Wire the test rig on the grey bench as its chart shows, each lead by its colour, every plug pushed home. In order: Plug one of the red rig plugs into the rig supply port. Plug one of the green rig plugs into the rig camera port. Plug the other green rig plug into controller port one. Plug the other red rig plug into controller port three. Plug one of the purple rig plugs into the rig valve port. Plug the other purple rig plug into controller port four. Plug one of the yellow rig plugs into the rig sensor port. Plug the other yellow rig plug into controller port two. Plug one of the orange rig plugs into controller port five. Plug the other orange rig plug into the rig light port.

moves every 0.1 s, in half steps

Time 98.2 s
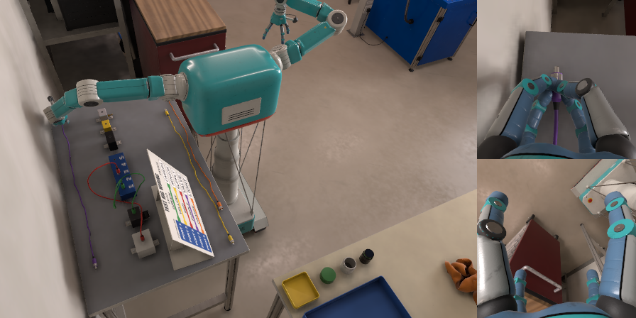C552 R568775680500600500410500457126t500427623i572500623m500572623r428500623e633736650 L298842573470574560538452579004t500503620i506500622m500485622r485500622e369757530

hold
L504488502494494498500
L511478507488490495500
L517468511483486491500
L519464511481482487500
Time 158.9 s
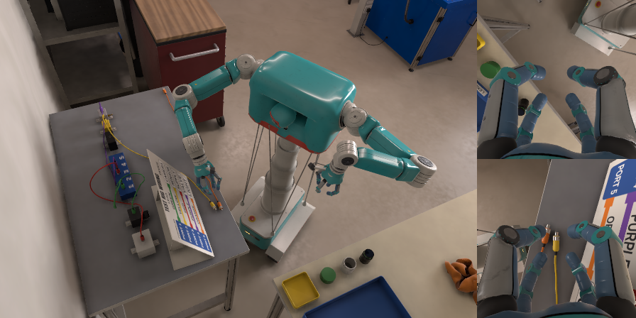C552 R496823462538578451410544501038t500474623i526500623m500526623r474500623e460785560 L604787446488599501438492578039t500526623i526500623m500474623r474500623e680753445

R500560504490510493500
R501530503
hold
hold
hold
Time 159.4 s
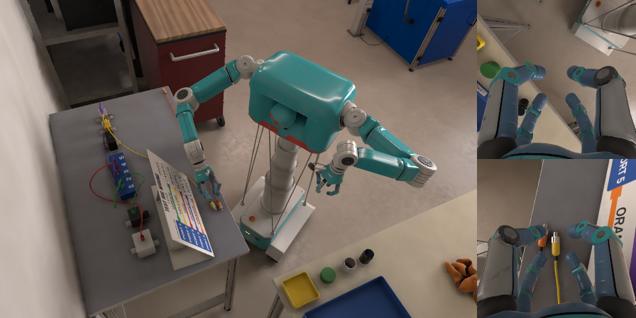C552 R496831462538575446412547503038t500474623i526500623m500526623r474500623e461792563 L604787446488599501438492578039t500526623i526500623m500474623r474500623e680753445

R501518498
R504540495498502499500
R504556495e512524497
R503560497499502502500
R503546499
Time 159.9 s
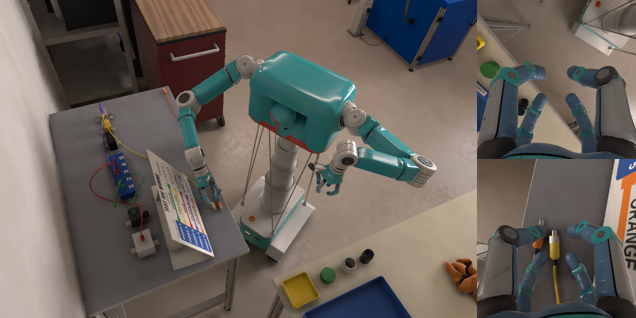C552 R497842461538574445412547504038t500474623i526500623m500526623r474500623e464796562 L604787446488599501438492578039t500526623i526500623m500474623r474500623e680753445

R502530501
hold
R502502501
hold
hold
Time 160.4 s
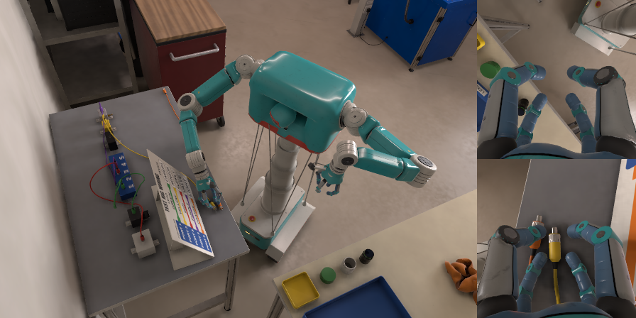C552 R497847461537574445412547504038t500474623i526500623m500526623r474500623e465798562 L604787446488599501438492578039t500526623i526500623m500474623r474500623e680753445

hold
R501504503t500504500i496500500m500496500r504500500
R503510503498498499500t500505500i495500500m500495500
R503510503t500505500i495500500m500495500r504500500
R501506503t500505500i495500500m500495500r504500500
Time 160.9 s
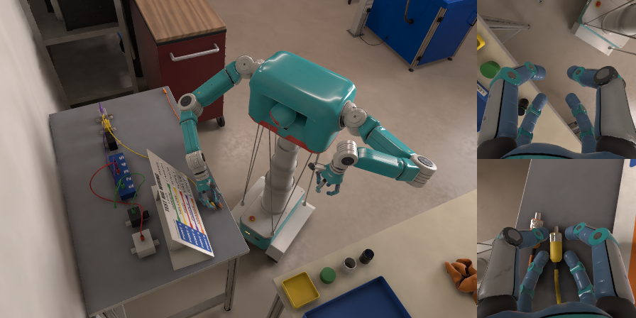C552 R497848461538574444412547503029t500479623i522500623m500522623r478500623e465799562 L604787446488599501438492578039t500526623i526500623m500474623r474500623e680753445

Rt500505500i495500500m500495500r504500501
Rt500505500i495500500m500496500r503500501
Rt500505500i495500500m500501500r499500501
R502504501t500505500i494500500m500501500r498500500
Rt500505500i494500500
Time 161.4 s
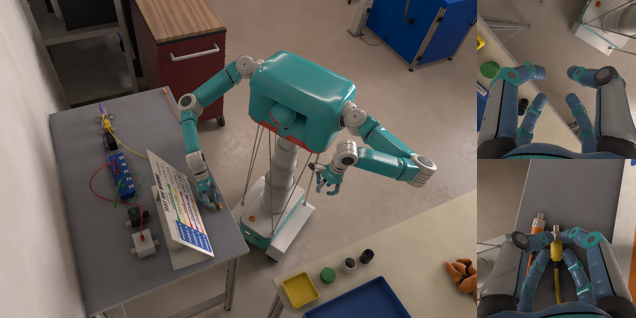C552 R497848461538574444412547503018t500487623i515500624m500518623r482500623e466800562 L604787446488599501438492578039t500526623i526500623m500474623r474500623e680753445

Rt500505500i494500500
Rt500505500i494500500
Rt500505500i494500500
Rt500505500i494500500
Rt500500499i494500500
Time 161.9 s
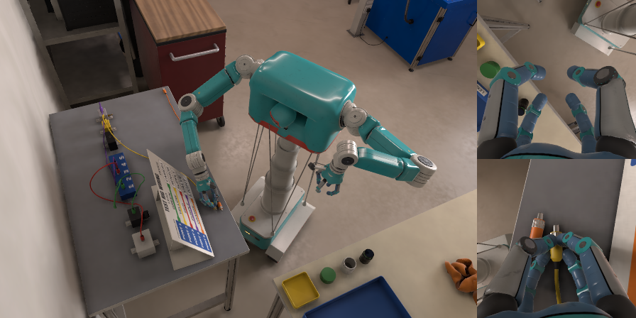C552 R497848461538574444412547503013t500492624i509500625m500518623r481500622e466800562 L604787446488599501438492578039t500526623i526500623m500474623r474500623e680753445

Rt500507496i488500494m500491497r508500498
Rt500508496i488500493
Rr508500497
R501502503503500499500
R501496503
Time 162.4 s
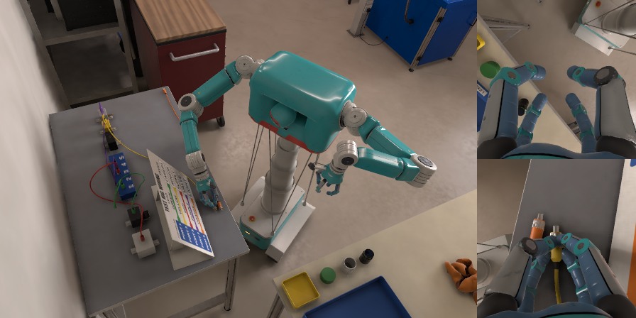C552 R497848461538574444412548503010t500494623i507500625m500517623r483500622e466800562 L604787446488599501438492578039t500526623i526500623m500474623r474500623e680753445

R499488502
R499476502t500507496i489500493m500492496r508500497
R499466502t500507496i488500493m500490496r509500497
R502468501t500508495i487500492m500489495r510500495
R502476501t500509494i486500491m500488494r511500494
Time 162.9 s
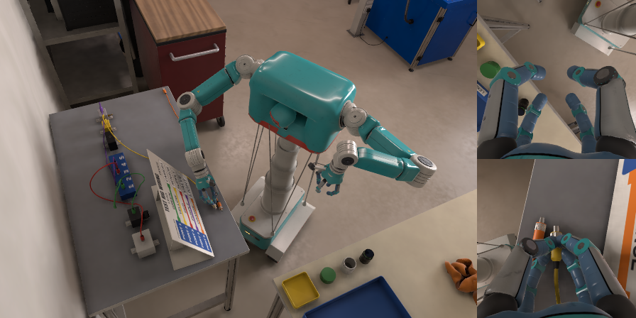C552 R497843461538574445412548503008t500495623i506500624m500516623r483500623e464797562 L604787446488599501438492578039t500526623i526500623m500474623r474500623e680753445

R502486501t500510494i484500490m500487493r513500493
Rm500486493r513500494
Rt500511493i482500488m500485492r514500493
Rt500512493i481500487m500484491r516500492
R498494504t500513492i480500486m500483490r517500491
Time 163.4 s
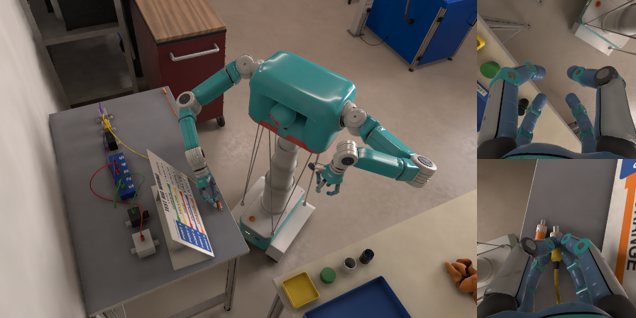C552 R497842461538574445412548503007t500495622i506500623m500516622r484500622e464797562 L604787446488599501438492578039t500526623i526500623m500474623r474500623e680753445

R493484521503494503500i479500485m500482490r518500490
R483472541506486505500t500514491i478500484m500481489r519500489
R475458563512480508500i477500484m500480489r520500489
R467452582515476511500t500515490i476500482m500479488r521500488
R462454591514472513500t500516489i475500481m500478487r522500487
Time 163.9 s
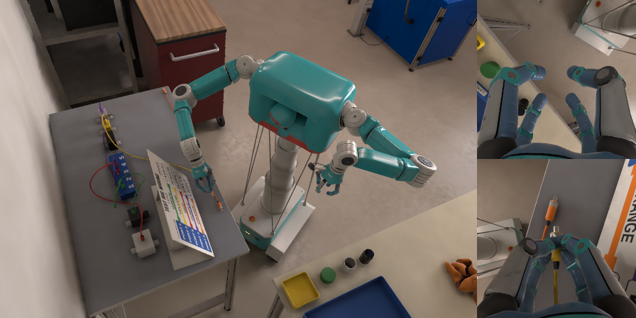C552 R492834474540580456409542495006t500496622i506500623m500515622r484500622e458790569 L604787446488599501438492578039t500526623i526500623m500474623r474500623e680753445

R463460595514470513500t500517488i474500480m500477486r523500486
R462468597514470513500i473500479m500476485r524500485e473456558
R462476597511472514500t500518487i472500477m500475484r525500484e477456560
R463482600510472516500i471500476m500474483r526500483
R462486601510472516500t500519486i470500475m500473482r527500482
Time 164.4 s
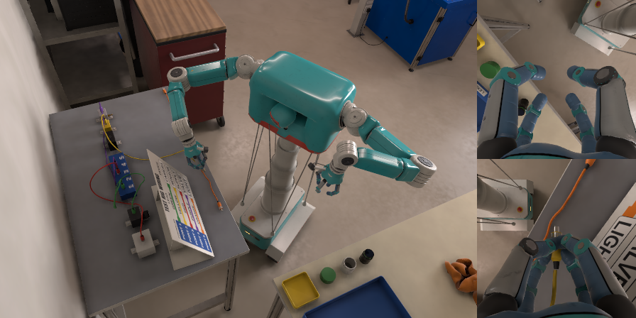C552 R481828500537589475408531474005t500496622i506500623m500515622r484500622e451778586 L604787446488599501438492578039t500526623i526500623m500474623r474500623e680753445

R458486600510472516500i469500474m500472481
R455488596510470516500t500520485i468500472m500471480r528500480
R449488582509470518500t500520484i467500471m500470479r529500479
R437488564509470519500t500521483i467500469m500470477r530500478
R426488536508468521500t500520484i467500470m500470478r529500479
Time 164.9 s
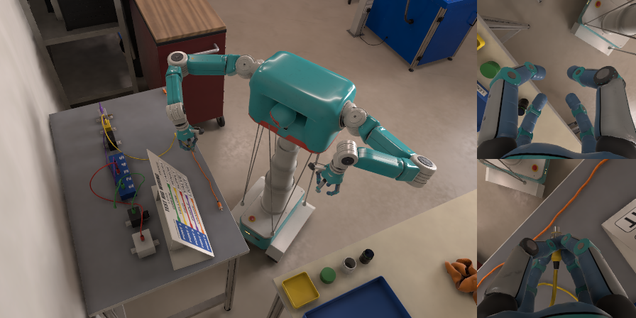C552 R467825523526596491414519452004t500497621i506500623m500515622r485500621e450769601 L604787446488599501438492578039t500526623i526500623m500474623r474500623e680753445

R416490510506468520500t500519486i469500473m500472480r528500481
R410490485504470520500
R405490467503470521500
R402488459501472521500t500520484i467500470m500470478r529500479
R404488455500472520500t500523481i464500465m500467474r532500475
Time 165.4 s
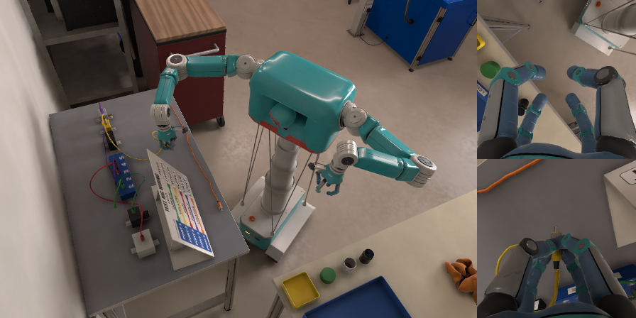C552 R442823519509600500428506430004t500497621i506500623m500515622r485500621e449768591 L604787446488599501438492578039t500526623i526500623m500474623r474500623e680753445

R406488454499472522500t500525478i462500460m500464469r535500470e505492443
R409486453498472523500i461500458m500463468r536500469
R414480452496472527500t500526477m500463467
R423478451494474528500
R432472451493476530500
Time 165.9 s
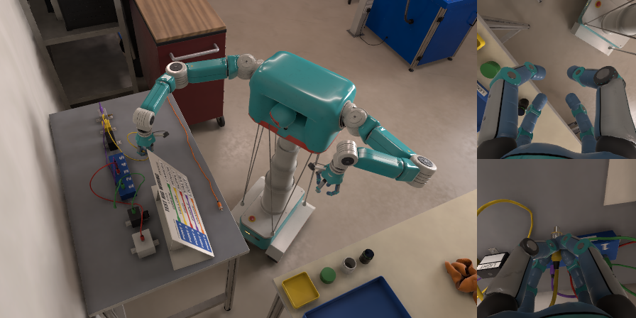C552 R418819506489599497448491415004t500498621i506500623m500515622r485500621e451767576 L604787446488599501438492578039t500526623i526500623m500474623r474500623e680753445

R440470453490476531500
R449466454489478533500
R454466457488480532500
R460470457486480531500t500524480i463500462m500465471r534500472
R464478459487480529500t500519485i468500472m500471479r528500480
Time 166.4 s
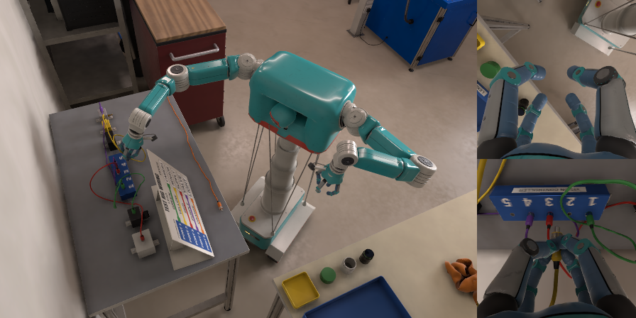C552 R404812494463591483471471409004t500498621i506500623m500515622r485500621e453765570 L604787446488599501438492578039t500526623i526500623m500474623r474500623e680753445

R467492463485480528500t500518486i469500473m500472480r527501481
R470508469483480527500m501471480
R475534477483478527500t500520485i467500470m501470478r529501479e495524520
R479554484484476526500t500518486i469500473m501471480r527501481
R488560492487480518500t500520484i467500470m501470477r529501479
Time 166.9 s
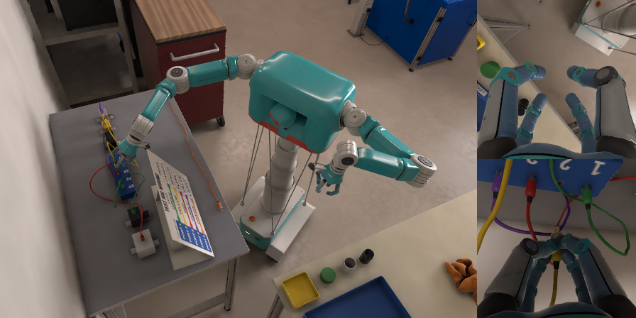C552 R395817485448576462498454411004t500498621i506500623m500515622r485500621e452770572 L604787446488599501438492578039t500526623i526500623m500474623r474500623e680753445

R499552497491486509500t500522481i464500465m501466473r532501475
R502530501496492505500t500521483i465500467m500467475r531500476
Rt500518486i469500473m500471480r527500481
hold
hold
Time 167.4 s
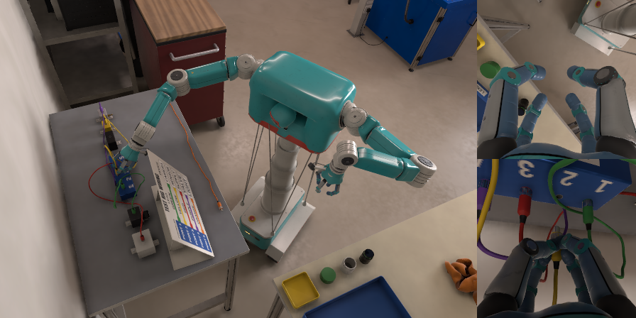C552 R395825484447572455507451413004t500498621i506500623m500515622r485500621e452775574 L604787446488599501438492578039t500526623i526500623m500474623r474500623e680753445

hold
hold
R501496503
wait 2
R499496502
R501500503
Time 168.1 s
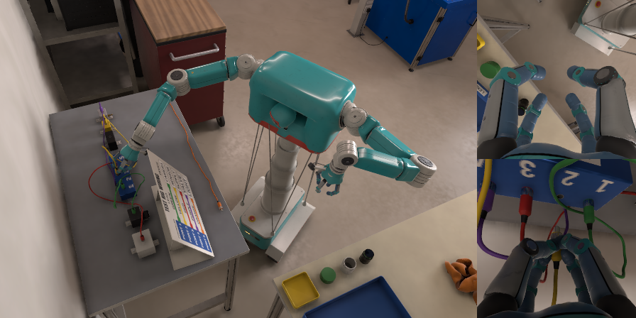C552 R395824485447572455506451413004t500498621i506500623m500515622r485500621e452775574 L604787446488599501438492578039t500526623i526500623m500474623r474500623e680753445

R504512500502500501500
R510528498504500500500
R508534497505502498500
R504530500
R501520503502500501500
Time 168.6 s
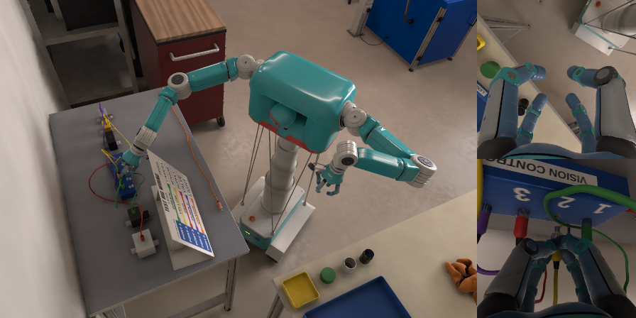C552 R396832484447574458505454412004t500498621i506500623m500515622r485500621e454778572 L604787446488599501438492578039t500526623i526500623m500474623r474500623e680753445

R501510503
R500502500
hold
hold
hold
hold
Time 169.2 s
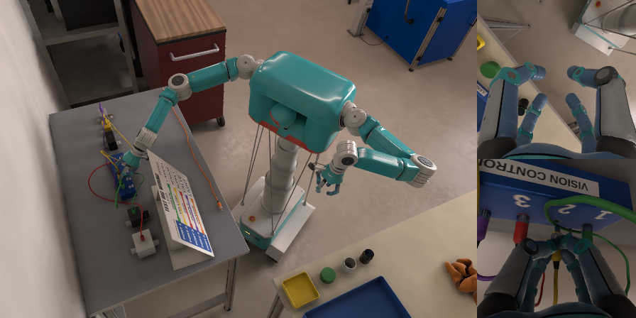C552 R396833484447574458506454411004t500498621i506500623m500515622r485500621e454779571 L604787446488599501438492578039t500526623i526500623m500474623r474500623e680753445

R506498501
R511500501
R508504502
R504504502
R496504505
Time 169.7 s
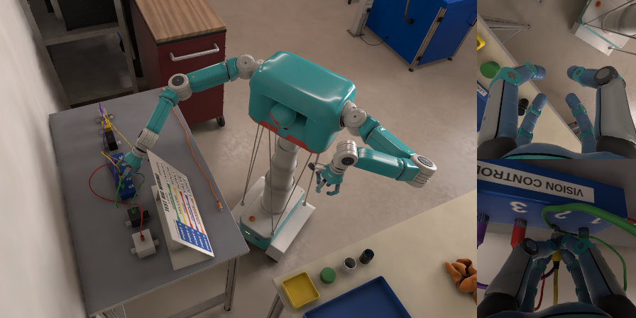C552 R397834484447574458506454412004t500498621i506500623m500515622r485500621e454779572 L604787446488599501438492578039t500526623i526500623m500474623r474500623e680753445

R488500508
R484496510
R484496510
R483496512
R483498512t500520485i467500471m500469478r529500479
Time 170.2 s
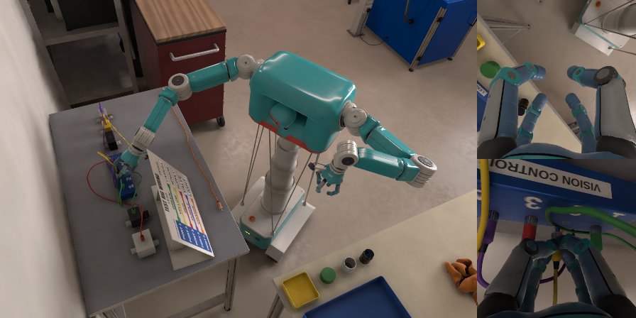C552 R393834486447573458506454412004t500498621i506500623m500515622r485500621e454779572 L604787446488599501438492578039t500526623i526500623m500474623r474500623e680753445

R488502508t500522481i464500465m500466473r532500474
R498500504t500524479i462500460m500464469r535500470
R510494498t500522482i464500466m500466474r532500475
R519490493t500524479i462500460m500464469r535500470
R522488490t500523480i463500462m500464471r534500472
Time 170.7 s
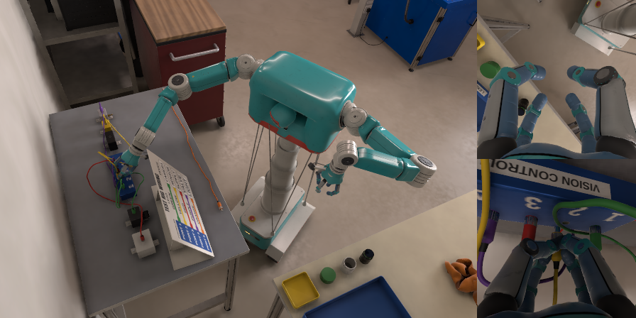C552 R394834485447574458506454411004t500498621i506500623m500515622r485500621e454779572 L604787446488599501438492578039t500526623i526500623m500474623r474500623e680753445

R520488490t500519486i468500472m500471479r528500480
R514490493t500518486i469500473m500471480r527500481
hold
hold
hold
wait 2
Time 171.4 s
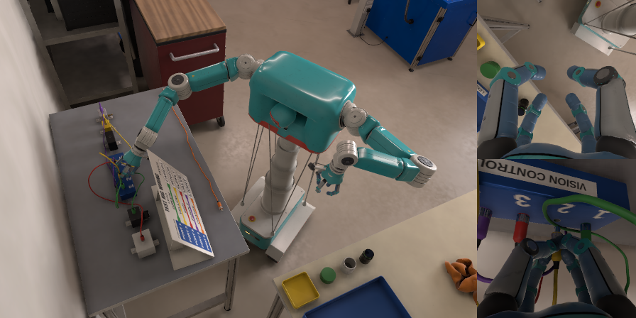C552 R397833484447574458506454412004t500498621i506500623m500515622r485500621e454779572 L604787446488599501438492578039t500526623i526500623m500474623r474500623e680753445

R500504500
R498508499
R498510499
R497506501
R501506503
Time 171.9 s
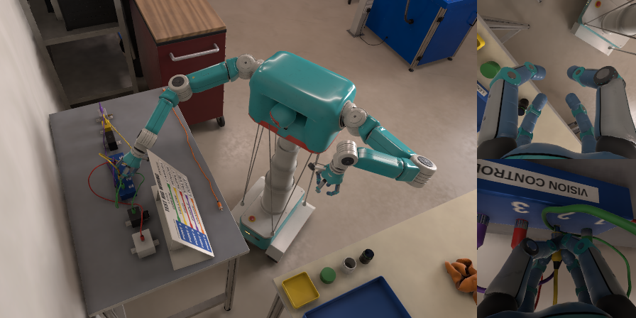C552 R396835484447574458506454412004t500498621i506500623m500515622r485500621e454780571 L604787446488599501438492578039t500526623i526500623m500474623r474500623e680753445

R502504501
R502504501501500498500t500519485i467500471m500469478r529500479
R502506501t500522482i464500465m500466473r532500474
Rt500524479i462500460m500464469r535500470
Rt500525477i461500457m500462466r536500468
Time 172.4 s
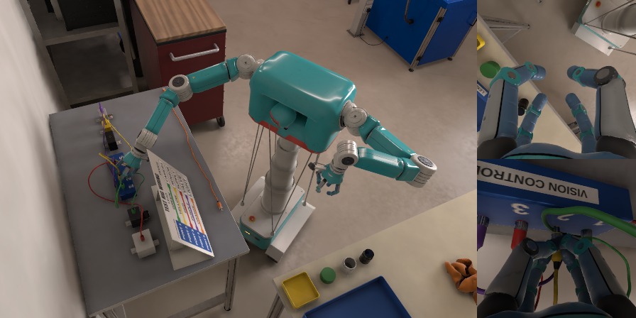C552 R396835484447574458506454412004t500498621i506500623m500515622r485500621e454780571 L604787446488599501438492578039t500526623i526500623m500474623r474500623e680753445

Rm500462467
Ri461500458
hold
R502498501
R502492501
R502490501
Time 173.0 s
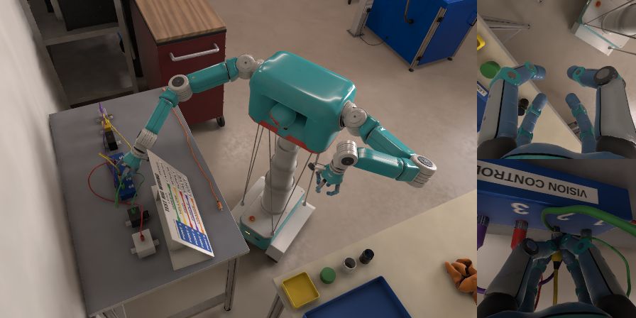C552 R396835484447574458506454411003t500498620i506500623m500515622r485500621e454780571 L604787446488599501438492578039t500526623i526500623m500474623r474500623e680753445

R503492503t500521483i465500467m500467475r531500476
R503498503t500518487i469500473m500471480r527500481
R501502503
R502504501
R502504501
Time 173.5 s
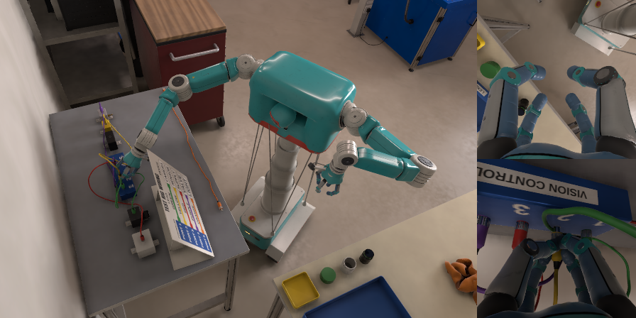C552 R396835484447574458506454411004t500498621i506500623m500515622r485500621e454780571 L604787446488599501438492578039t500526623i526500623m500474623r474500623e680753445

R502506501t500519484i467500470m500469477r529500478
R502506501t500522481i464500465m500466473r532500474
Rt500524479i462500460m500463469r535500470
Rt500525477i461500457m500462466r536500468
hold
hold
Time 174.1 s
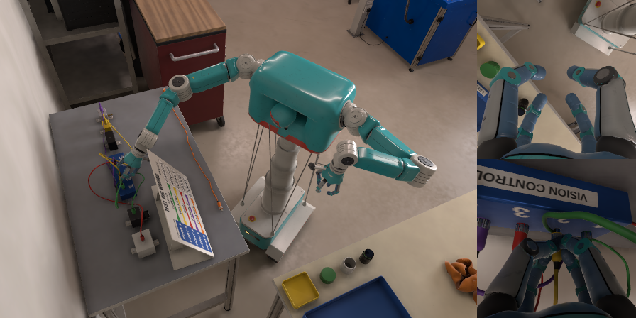C552 R396836484447574458506454411003t500498621i506500623m500515622r485500621e454781571 L604787446488599501438492578039t500526623i526500623m500474623r474500623e680753445

R500506500
R500510500i461500458
R502514501
R502518501
R503520499503500499500
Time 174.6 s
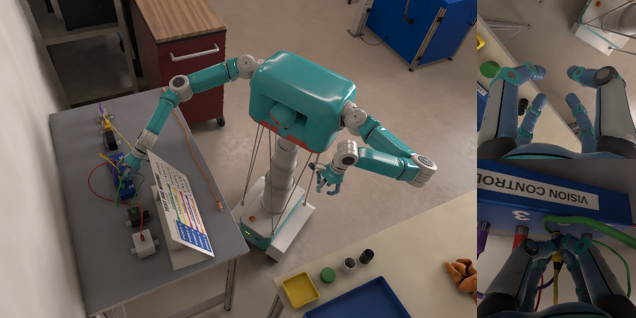C552 R396837484447573458506453412003t500498620i506500623m500515622r485500621e454781571 L604787447488599501438492578039t500526623i526500623m500474623r474500623e680753445

R503522499e504502491
hold
hold
R500516500
R500512500
R501510498
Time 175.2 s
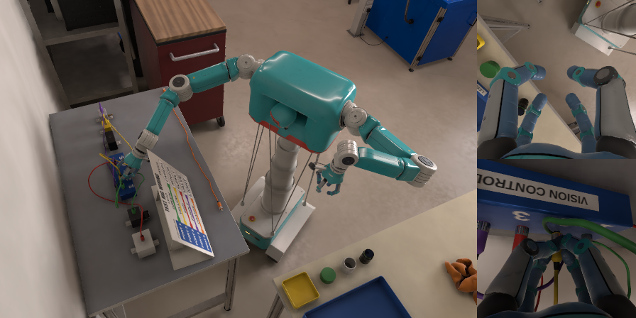C552 R396837484446573458506454411003t500498620i506500623m500515622r485500621e454780571 L604787447488599501438492578039t500526623i526500623m500474623r474500623e680753445

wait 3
R501508498
R501504498
hold
R501504498498500499500
R501510498
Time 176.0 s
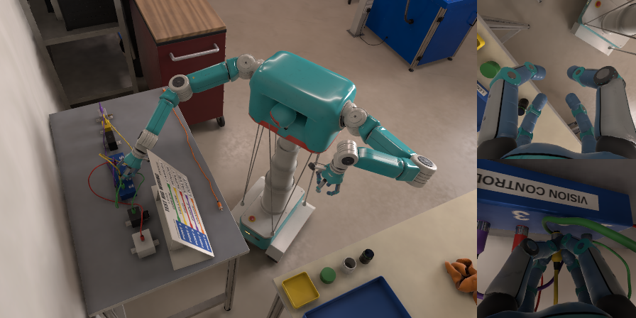C552 R396837484447574458506454411003t500498620i506500623m500515622r485500621e454780571 L604787446488599501438492578039t500526623i526500623m500474623r474500623e680753445

R501516498
R501522498
R501526498
R501528498
R501530498
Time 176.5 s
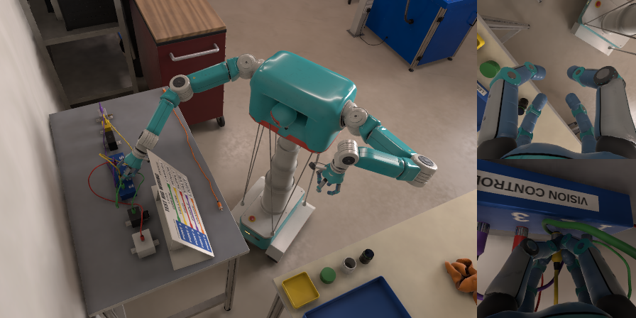C552 R396837484446572457506453412003t500499620i506500623m500515622r485500621e455781571 L605787447488599501438492578039t500526623i526500623m500474623r474500623e680753445

hold
R501528498t500524478
R501520498
R501512498
R501510498
hold
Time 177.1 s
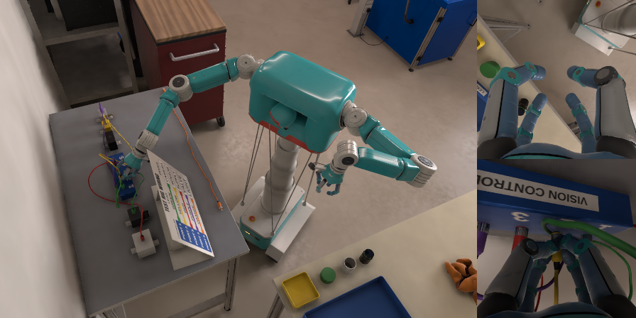C552 R396837484446573458506454412003t500498620i506500623m500515622r485500621e454781571 L604787446488599501438492578039t500526623i526500623m500474623r474500623e680753445

hold
R501514498
R501518498500498496500
R500522500500492496500
R500526500502484496500
R497526501501480498500
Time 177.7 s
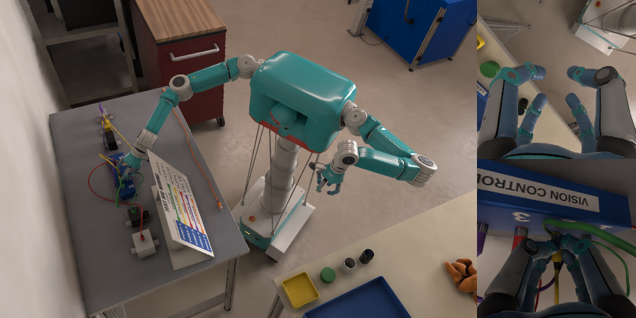C552 R396837484449573455510453412004t500498620i506500623m500515622r485500621e454781572 L605787447488599501438492578039t500526623i526500623m500474623r474500623e680753445

R497526501501478498500
R497526501503478497500
R498522499503482497500m500462467
R503520499502498496500
R505520498502516496500
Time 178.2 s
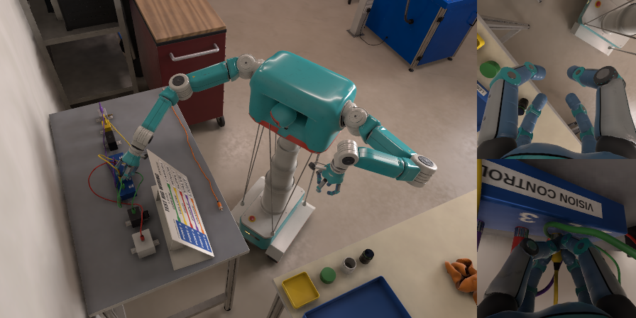C552 R396838485455573448522453415003t500498620i506500623m500515622r485500621e454781574 L605787447488599501438492578039t500526623i526500623m500474623r474500623e680753445

R506520496503528497500
R507518494503530499500
R506512496501520498500
R503504497
hold
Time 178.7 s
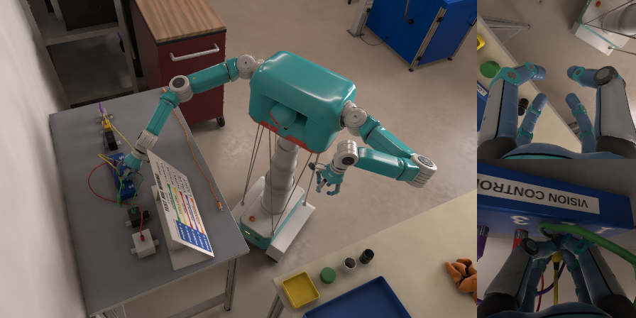C552 R396838484447574458505453412003t500498620i506500623m500515622r485500621e455781571 L604787446488599501438492578039t500526623i526500623m500474623r474500623e680753445

R503502499
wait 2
R503500499t500514490i476500482m500477486r521500487
R501496498t500500501i499500500m500499500r501500500
Rt500498500i501500500m500501500r499500500
Rt500497500i502500500m500502500r498500500
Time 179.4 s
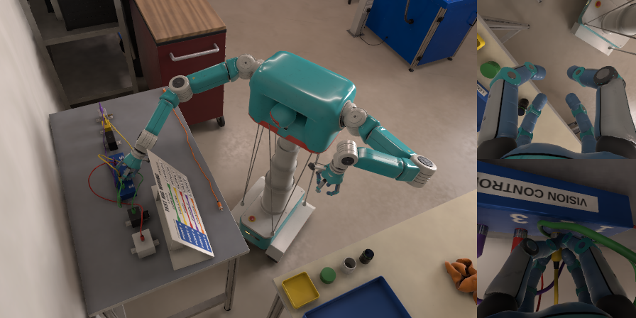C552 R396838484448574458505454412007t500497621i509500625m500517623r483500622e455781570 L604787446488599501438492578039t500526623i526500623m500474623r474500623e680753445

Rt500497499i502500498m500503499r498500499
R504494502t500489501i510500499m500508500r492500500
R515478511t500482502i516500499m500516500r484500500
R524458520t500483502m500513501r483500501e482470538
R525430523t500489501m500505501r492500501
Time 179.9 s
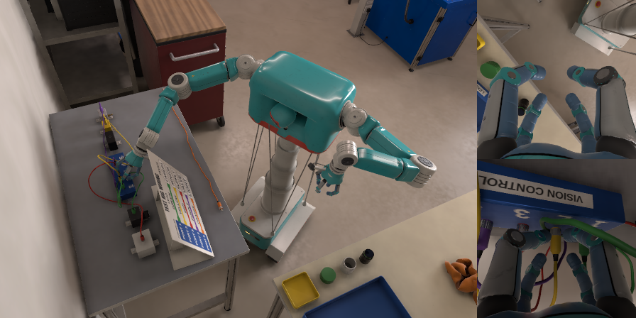C552 R399834486448574458505453412037t500480623i522500623m500530623r470500622e453778575 L604787446488599501438492578039t500526623i526500623m500474623r474500623e680753445

R522406519m500498500r500500501
R513392510503496495500t500498500m500495500r506500500
R503392508506492492500r507500500
R500390513509488491500t500499500m500497500
R502396525510486487500
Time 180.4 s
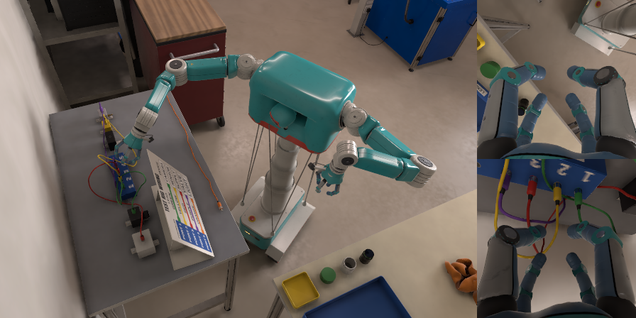C552 R402807490453578458508457410039t500475623i526500623m500527623r473500623e450764581 L604787446488599501438492578039t500526623i526500623m500474623r474500623e680753445

R504408548514482484500
R507426571517478482500
R509452590519478482500
R513476601521478483500e500470562
R513494605521478483500
